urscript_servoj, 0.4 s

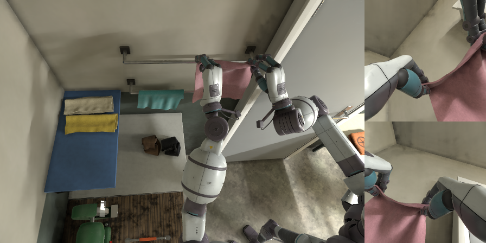R joints 105 23 -56 111 -19 -89 56, 756 -39 1651, 95 -24 -19, 18 -6 98, 0, tips 21 48 154, 30 65 155, 5 61 154. L joints 102 40 -53 96 8 -29 65, 876 111 1650, 91 -37 -19, -18 8 -98, 0, tips 21 -46 154, 31 -64 155, 6 -59 154. Torso joints 524. Base. Camera 514 572 2227, 32 -37 -87, -64 -76 8
servoj([1.8257, 0.4028, -0.9751, 1.9400, -0.3255, -1.5472, 0.9754]) # right
rq_move(255) # right
set_thumb([0.021, 0.048, 0.154]) # right
set_index([0.030, 0.065, 0.155]) # right
set_middle([0.005, 0.061, 0.154]) # right
servoj([1.7877, 0.7027, -0.9300, 1.6715, 0.1468, -0.5020, 1.1371]) # left
rq_move(255) # left
set_thumb([0.021, -0.046, 0.154]) # left
set_index([0.031, -0.064, 0.155]) # left
set_middle([0.006, -0.059, 0.154]) # left
set_torso([0.524])
set_base([0.000, 0.000, 0.0000])

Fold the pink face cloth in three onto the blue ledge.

servoj([1.8322, 0.2834, -1.0367, 1.7928, -0.3923, -1.5750, 1.0114]) # right
set_thumb([0.024, 0.078, 0.142]) # right
set_index([0.028, 0.044, 0.147]) # right
set_middle([0.006, 0.052, 0.150]) # right
servoj([1.8654, 0.7449, -1.0756, 1.4773, 0.3271, -0.2193, 1.0930]) # left
rq_move(254) # left
set_thumb([0.025, -0.078, 0.141]) # left
set_index([0.028, -0.042, 0.146]) # left
set_middle([0.006, -0.051, 0.149]) # left
set_base([0.000, 0.000, -0.0001])
